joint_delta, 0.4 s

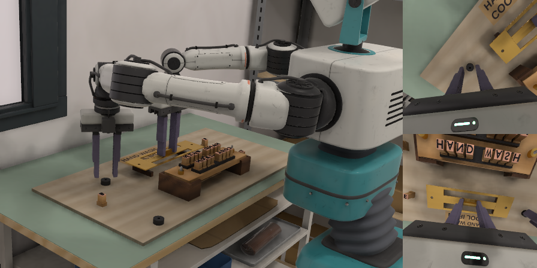R joints 90 -9 -98 42 96 -85 -134, 560 44 57, 0 0 -100, -8 100 0, 40. L joints 94 37 -105 72 97 -79 1, 566 263 43, 0 0 -100, -55 -84 0, 36. Torso joints 358. Base. Camera -451 1110 615, 61 -73 -32, -75 -66 8

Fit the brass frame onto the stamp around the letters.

R580617524811532474691490 L500501502501499498500500 T499 B500500500
